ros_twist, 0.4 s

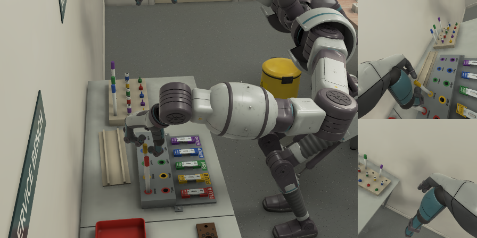R 659 -160 283, 0 0 -100, 100 0 0, 119, tips 21 -14 152, 30 130 154, 6 130 155. L 756 615 137, 3 -3 -100, -75 66 -5, 16, tips 24 -32 133, 26 -84 136, 9 -54 92. Camera 792 1739 1014, -10 -82 -57, -99 11 1

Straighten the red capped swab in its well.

right_twist: {linear: {x: 0.000, y: 0.000, z: 0.000}, angular: {x: 0.00, y: 0.00, z: 0.00}}
right_gripper: {position: 0.119}
right_thumb: {thumb_x: 0.000, thumb_y: 0.000, thumb_z: 0.000}
right_index: {index_x: 0.000, index_y: 0.000, index_z: 0.000}
right_middle: {middle_x: 0.000, middle_y: 0.000, middle_z: 0.000}
left_twist: {linear: {x: -0.001, y: 0.069, z: 0.114}, angular: {x: 0.00, y: 0.00, z: 0.00}}
left_gripper: {position: 0.016}
left_thumb: {thumb_x: 0.000, thumb_y: 0.000, thumb_z: 0.000}
left_index: {index_x: 0.000, index_y: 0.000, index_z: 0.000}
left_middle: {middle_x: 0.000, middle_y: 0.000, middle_z: 0.000}
